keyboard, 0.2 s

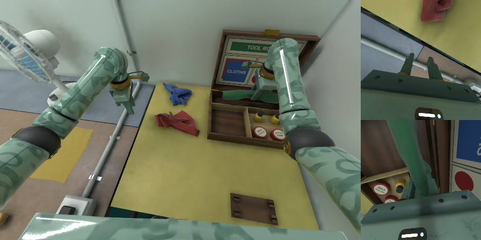R 325 445 458, 2 99 14, 14 -14 98, 29. L -203 451 386, 0 100 -1, 11 -1 -99, 35. Base. Head 3 54. Camera 1330, 0 81 58, 100 0 0

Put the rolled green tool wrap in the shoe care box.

R> d2 f4 x6
